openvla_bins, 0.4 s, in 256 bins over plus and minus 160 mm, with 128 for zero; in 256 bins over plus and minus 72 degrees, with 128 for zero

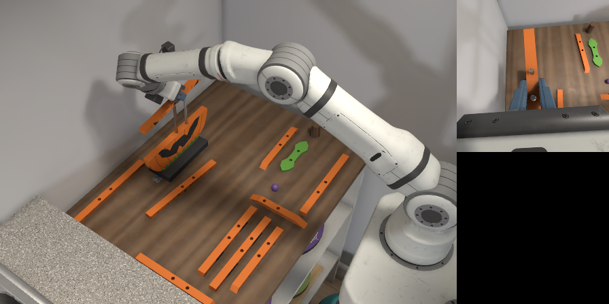R -134 -153 1426, 37 15 92, 82 41 -39, 19. Base. Camera 1168, 0 -68 -73

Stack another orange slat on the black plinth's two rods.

128 133 132 138 133 124 21 128 128 128
